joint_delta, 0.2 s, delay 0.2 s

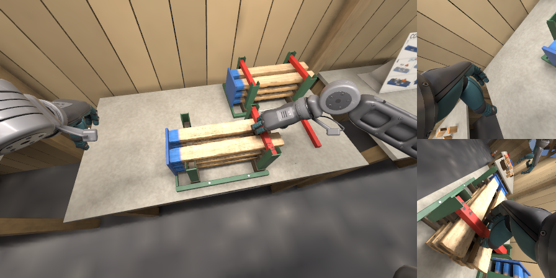R joints 96 79 -91 118 113 -58 -65, 478 -264 176, 36 -1 -93, -3 100 -2, 31, tips 15 24 124, 23 70 125, 6 70 125, -10 41 64. L joints 115 62 -92 126 68 -96 52, 482 274 287, 2 35 -94, -100 0 -2, 64, tips 15 -7 124, 23 -86 125, 7 -86 125, -10 -41 66. Torso joints 319. Base. Head -10 60. Camera 226 -12 606, 49 -9 -87, -17 -98 0

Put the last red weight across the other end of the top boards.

R561516493456549436465501t500499500i500500500m500500500r500500501 L500500500500500500500499t500500500i500500500m500499500r500500500 B500500500
